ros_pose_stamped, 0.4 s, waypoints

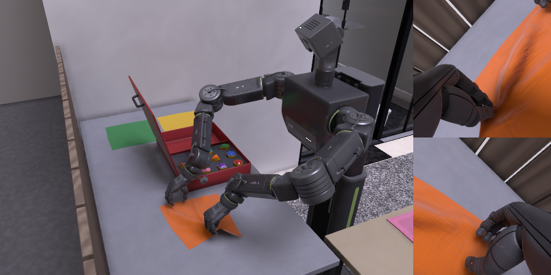R 594 -97 30, 1 0 -100, 100 -7 1, 31, tips 13 17 104, 18 61 105, 4 61 105, -11 62 102, -23 63 92. L 527 99 41, 1 0 -100, -100 7 -1, 0, tips 14 -35 104, 17 -43 106, 4 -40 106, -11 -39 102, -23 -40 92. Base. Camera 876 946 951, -31 -80 -51, -93 37 -2
right_pose: {position: {x: 0.5941, y: -0.0974, z: 0.0297}, orientation: {x: 0.733, y: 0.680, z: 0.003, w: 0.006}}
right_gripper: {position: 0.0313}
right_thumb: {thumb_x: 0.0130, thumb_y: 0.0171, thumb_z: 0.1042}
right_index: {index_x: 0.0179, index_y: 0.0610, index_z: 0.1050}
right_middle: {middle_x: 0.0037, middle_y: 0.0609, middle_z: 0.1050}
right_ring: {ring_x: -0.0109, ring_y: 0.0618, ring_z: 0.1024}
right_little: {little_x: -0.0234, little_y: 0.0626, little_z: 0.0921}
left_pose: {position: {x: 0.5268, y: 0.0992, z: 0.0407}, orientation: {x: -0.681, y: 0.732, z: -0.001, w: 0.005}}
left_gripper: {position: 0.0000}
left_thumb: {thumb_x: 0.0136, thumb_y: -0.0345, thumb_z: 0.1042}
left_index: {index_x: 0.0172, index_y: -0.0434, index_z: 0.1056}
left_middle: {middle_x: 0.0038, middle_y: -0.0403, middle_z: 0.1057}
left_ring: {ring_x: -0.0109, ring_y: -0.0385, ring_z: 0.1018}
left_little: {little_x: -0.0228, little_y: -0.0398, little_z: 0.0918}
base: {forward: 0.0000, left: 0.0000, turn_left: 0.000}

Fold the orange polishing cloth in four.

right_pose: {position: {x: 0.5466, y: -0.0976, z: 0.0237}, orientation: {x: 0.734, y: 0.679, z: 0.005, w: 0.003}}
right_gripper: {position: 0.0304}
right_thumb: {thumb_x: 0.0131, thumb_y: 0.0175, thumb_z: 0.1042}
right_index: {index_x: 0.0179, index_y: 0.0611, index_z: 0.1050}
right_ring: {ring_x: -0.0108, ring_y: 0.0619, ring_z: 0.1024}
right_little: {little_x: -0.0234, little_y: 0.0627, little_z: 0.0921}
left_pose: {position: {x: 0.5272, y: 0.0986, z: 0.0404}, orientation: {x: -0.681, y: 0.732, z: -0.001, w: 0.005}}
left_thumb: {thumb_x: 0.0156, thumb_y: -0.0563, thumb_z: 0.0940}
left_index: {index_x: 0.0162, index_y: -0.0300, index_z: 0.0996}
left_middle: {middle_x: 0.0042, middle_y: -0.0330, middle_z: 0.1016}
left_ring: {ring_x: -0.0109, ring_y: -0.0384, ring_z: 0.1017}
left_little: {little_x: -0.0227, little_y: -0.0398, little_z: 0.0918}
base: {forward: 0.0004, left: 0.0006, turn_left: 0.000}
